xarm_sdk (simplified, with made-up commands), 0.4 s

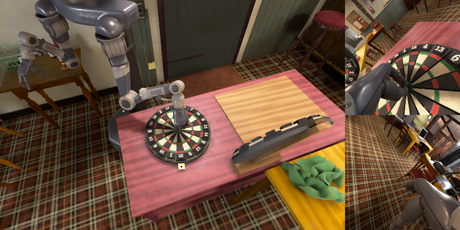R 335 -266 184, 0 0 -100, 100 0 0, 96, tips 15 -12 123, 21 106 124, 4 106 125, -13 107 122, -28 104 102. L 141 589 51, 0 0 -100, -79 -62 0, 1, tips 15 -37 125, 23 -51 126, 7 -55 126, -10 -40 66, -21 -39 59. Base. Camera 579 832 887, -49 -31 -82, -50 87 -3
right.set_servo_cartesian([335.1, -266.2, 183.9, -179.9, 0.0, 89.9])
right.set_gripper_position(850)
right.move_thumb(14.9, -12.0, 123.1)
right.move_index(21.1, 105.6, 124.2)
right.move_middle(3.9, 106.3, 125.3)
right.move_ring(-12.5, 106.7, 121.6)
right.move_little(-28.2, 104.4, 102.2)
left.set_servo_cartesian([140.8, 588.8, 50.9, 180.0, -0.1, -51.9])
left.set_gripper_position(12)
left.move_thumb(15.3, -37.0, 124.6)
left.move_index(23.4, -51.3, 125.5)
left.move_middle(6.5, -55.3, 125.5)
left.move_ring(-9.8, -40.0, 65.7)
left.move_little(-21.2, -39.5, 59.1)
base.move(0.0, 0.0, 0.0)

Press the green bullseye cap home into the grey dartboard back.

right.set_servo_cartesian([334.8, -267.0, 183.8, -179.9, -0.1, 89.9])
left.set_servo_cartesian([141.3, 588.3, 41.6, 180.0, -0.1, -51.9])
left.set_gripper_position(0)
left.move_thumb(16.4, -49.8, 121.0)
left.move_index(22.6, -45.7, 123.7)
left.move_middle(5.6, -46.8, 122.6)
left.move_ring(-9.8, -40.7, 65.2)
left.move_little(-21.2, -39.5, 58.1)
base.move(-0.2, 0.1, 0.0)
